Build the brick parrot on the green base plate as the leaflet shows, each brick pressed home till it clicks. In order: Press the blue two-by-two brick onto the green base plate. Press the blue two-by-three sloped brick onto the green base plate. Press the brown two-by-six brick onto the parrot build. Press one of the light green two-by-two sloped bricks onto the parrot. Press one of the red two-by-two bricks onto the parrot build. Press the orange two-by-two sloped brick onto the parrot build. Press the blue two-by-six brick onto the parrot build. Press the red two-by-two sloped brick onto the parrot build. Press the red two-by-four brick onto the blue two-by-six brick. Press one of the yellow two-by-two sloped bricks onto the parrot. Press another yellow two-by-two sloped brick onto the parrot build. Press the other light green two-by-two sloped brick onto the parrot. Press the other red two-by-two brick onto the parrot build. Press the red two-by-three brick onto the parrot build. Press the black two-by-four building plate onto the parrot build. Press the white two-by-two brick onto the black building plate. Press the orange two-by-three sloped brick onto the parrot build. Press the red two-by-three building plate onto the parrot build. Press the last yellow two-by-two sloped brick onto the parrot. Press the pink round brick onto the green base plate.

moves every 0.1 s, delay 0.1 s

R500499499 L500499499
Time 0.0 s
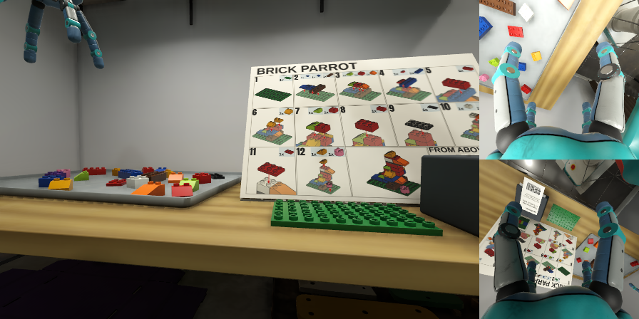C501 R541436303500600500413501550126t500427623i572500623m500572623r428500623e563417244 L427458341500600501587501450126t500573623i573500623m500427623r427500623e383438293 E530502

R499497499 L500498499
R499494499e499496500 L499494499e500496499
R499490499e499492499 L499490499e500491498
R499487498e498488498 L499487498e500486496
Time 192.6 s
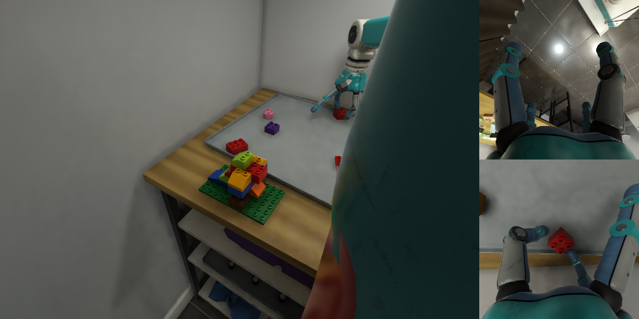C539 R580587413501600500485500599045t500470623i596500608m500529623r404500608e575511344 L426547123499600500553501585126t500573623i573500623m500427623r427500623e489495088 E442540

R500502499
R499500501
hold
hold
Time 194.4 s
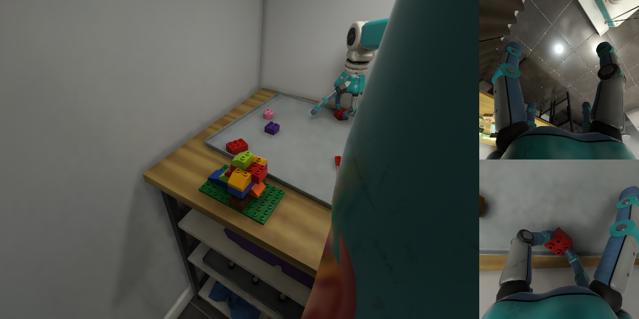C539 R580588413502600500485501599025t500481622i592500612m500519622r407500611e575511344 L426547123499600500553501585126t500573623i573500623m500427623r427500623e489495088 E442540

R500483500i495500504r505500504
R495470497500501500500i494500504r506500504
R485460489500503501500
R472459479500506501500i494500503r506500504
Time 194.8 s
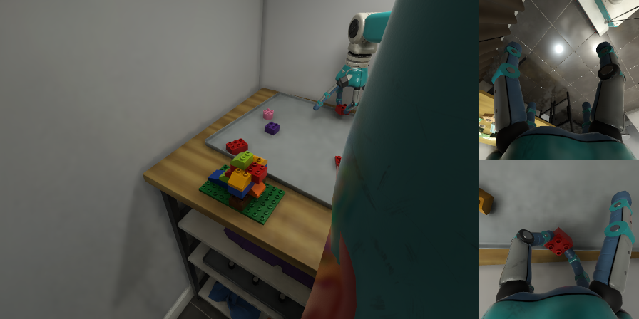C539 R578579412502600500487500599025t500481622i586500616m500519622r413500616e583511340 L426547123499600499553501585126t500573623i573500623m500427623r427500623e489495088 E442540

R458468469500510500500i494500503r506500503
R449475463499512500500i494500503r506500503
R446478461499513501500i495500503r506500503
R446478461500513501500e496514491
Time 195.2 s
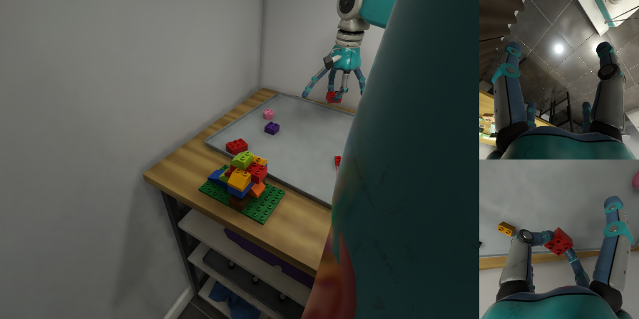C539 R560566398502600500501500600025t500481622i579500620m500519622r420500620e589516332 L425547123499600499553501585126t500573623i573500623m500427623r427500623e489495088 E442540

R445478461500513501500i497500502r504500502e499501500
R445478461499513501500e502487510
R445478461499513501500e499479518
R447481458499513501500e496477521
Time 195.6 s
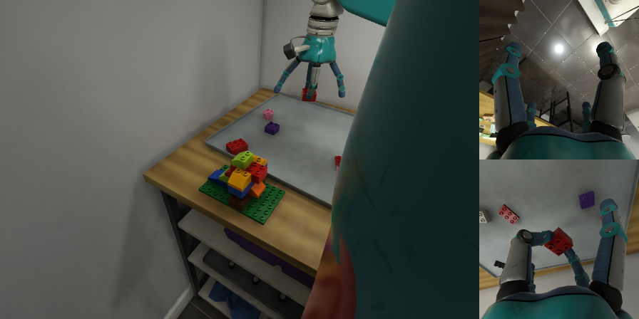C539 R536557381501600501520499598025t500481622i576500622m500519622r424500622e589513335 L425547123499600500553501585126t500573623i573500623m500427623r427500623e489495088 E442540

R452485451499513501500e495477520
R461492443499513501500e495483515
R472498437499513501500e494494507
R478503436500513501500e493500504
